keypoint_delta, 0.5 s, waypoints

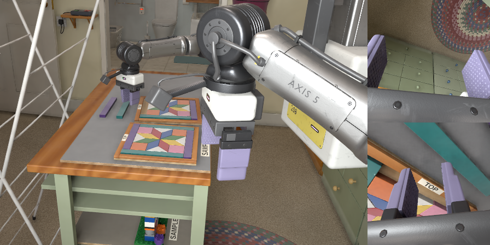R -174 497 1285, 1 100 0, -78 1 63, 32. L 68 263 483, 0 100 0, -16 0 99, 94. Base. Camera 1419, 2 41 91, 100 -5 0

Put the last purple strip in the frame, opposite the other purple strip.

R424509533510501523488501476 L500500500 B500500500
